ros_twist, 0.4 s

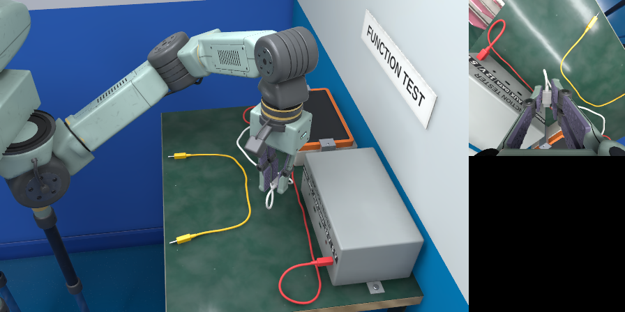R 705 -47 106, 0 0 -100, -87 49 1, 16. Base. Camera 698 -650 685, -8 75 -66, 99 10 0

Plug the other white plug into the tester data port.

twist: {linear: {x: 0.069, y: -0.110, z: -0.044}, angular: {x: 0.00, y: -0.01, z: -1.48}}
gripper: {position: 0.000}
cmd_vel: {linear: {x: 0.000, y: 0.000}, angular: {z: 0.000}}
